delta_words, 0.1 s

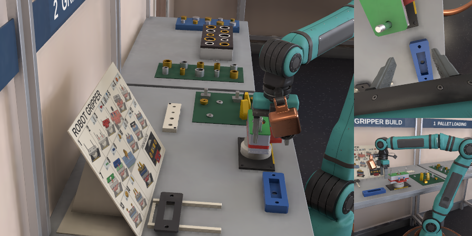R 265 680 1301, 0 100 1, 100 0 -8, 70. Camera 798, 1 43 90, 100 -3 0

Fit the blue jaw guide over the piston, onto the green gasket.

R right 7 down 30 near 60 tipnear 1
